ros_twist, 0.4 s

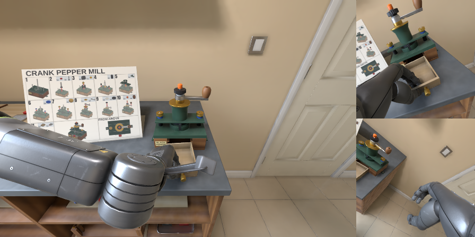R 402 -321 303, 0 0 -100, 100 1 0, 36, tips 15 21 124, 23 72 125, 6 72 126, -10 40 66, -21 39 60. L 461 7 31, 19 -24 -95, -98 -10 -17, 0, tips 16 -39 124, 24 -54 126, 6 -54 125, -10 -43 55, -22 -42 51. Base. Head 0 17. Camera 218 -2 363, 85 0 -52, 0 -100 0

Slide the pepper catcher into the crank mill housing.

right_twist: {linear: {x: 0.000, y: 0.000, z: 0.000}, angular: {x: 0.00, y: 0.00, z: 0.00}}
right_gripper: {position: 0.035}
right_thumb: {thumb_x: 0.000, thumb_y: 0.000, thumb_z: 0.000}
right_index: {index_x: 0.000, index_y: 0.000, index_z: 0.000}
right_middle: {middle_x: 0.000, middle_y: 0.000, middle_z: 0.000}
right_ring: {ring_x: 0.000, ring_y: 0.000, ring_z: 0.000}
right_little: {little_x: 0.000, little_y: 0.000, little_z: 0.000}
left_twist: {linear: {x: 0.010, y: -0.007, z: -0.006}, angular: {x: 0.00, y: 0.00, z: 0.00}}
left_gripper: {position: 0.000}
left_thumb: {thumb_x: 0.000, thumb_y: 0.000, thumb_z: 0.000}
left_index: {index_x: 0.000, index_y: 0.000, index_z: 0.000}
left_middle: {middle_x: 0.000, middle_y: 0.000, middle_z: 0.000}
left_ring: {ring_x: 0.000, ring_y: 0.000, ring_z: 0.000}
left_little: {little_x: 0.000, little_y: 0.000, little_z: 0.000}
cmd_vel: {linear: {x: 0.000, y: 0.000}, angular: {z: 0.000}}
head: {pan: 0.00, tilt: 0.00}
